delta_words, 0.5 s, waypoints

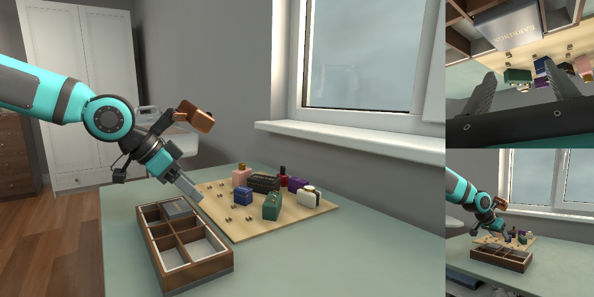R -72 208 504, 62 75 22, -34 0 94, 69. Camera 297, -1 23 97, 100 3 0

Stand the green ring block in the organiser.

R right 102 up 9 away 20 cw 22 tipright 3 open 38
